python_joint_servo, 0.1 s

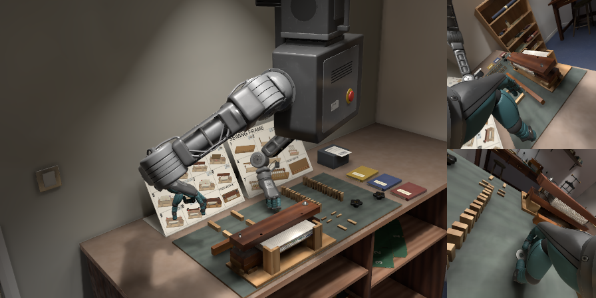R joints 33 38 -83 71 92 -64 -124, 296 -214 4, 0 0 -100, -82 58 0, 14, tips 17 26 106, 18 67 107, 6 44 74, -10 40 66. L joints 44 60 -76 99 103 -69 -99, 362 245 201, 0 0 -100, 58 81 0, 87, tips 15 4 124, 23 -97 126, 6 -98 125, -10 -40 66. Torso joints 756. Base. Camera -661 1316 1059, 57 -72 -39, -80 -60 -6
right.servo_j([0.568, 0.665, -1.452, 1.236, 1.614, -1.125, -2.158])
right.gripper.move(0.014)
right.move_thumb(0.017, 0.026, 0.106)
right.move_index(0.018, 0.067, 0.107)
right.move_middle(0.006, 0.044, 0.074)
right.move_ring(-0.010, 0.040, 0.066)
left.servo_j([0.768, 1.048, -1.324, 1.732, 1.790, -1.205, -1.729])
left.gripper.move(0.087)
left.move_thumb(0.015, 0.004, 0.124)
left.move_index(0.023, -0.097, 0.126)
left.move_middle(0.006, -0.098, 0.125)
left.move_ring(-0.010, -0.040, 0.066)
torso.move(0.756)
base.move(0.000, 0.000, 0.000)

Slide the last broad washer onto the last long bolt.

right.servo_j([0.566, 0.666, -1.455, 1.239, 1.605, -1.118, -2.151])
right.move_thumb(0.017, 0.027, 0.107)
right.move_index(0.017, 0.068, 0.108)
left.gripper.move(0.086)
left.move_ring(-0.010, -0.040, 0.067)
